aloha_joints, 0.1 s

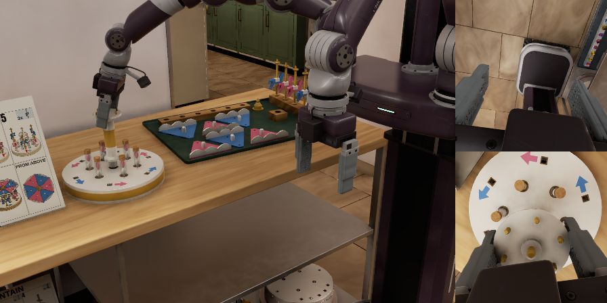R joints 33 58 13 51 -3 42 8, 562 -523 987, 20 -17 -97, -64 -77 0, 75. L joints -3 18 26 98 0 37 3, 440 167 1043, 0 0 -100, 0 -100 0, 94. Torso joints 799. Base. Camera 1074 770 1466, -53 -75 -40, -81 58 -2
[-0.055, 0.323, 0.453, 1.714, -0.002, 0.653, 0.056, 1.00, 0.576, 1.018, 0.231, 0.897, -0.046, 0.735, 0.148, 0.80, 0.799, 0.000, 0.000, 0.000]

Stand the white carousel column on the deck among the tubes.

[-0.055, 0.323, 0.453, 1.714, -0.002, 0.653, 0.056, 1.00, 0.575, 1.026, 0.235, 0.895, -0.048, 0.723, 0.151, 0.69, 0.799, 0.000, 0.000, 0.000]
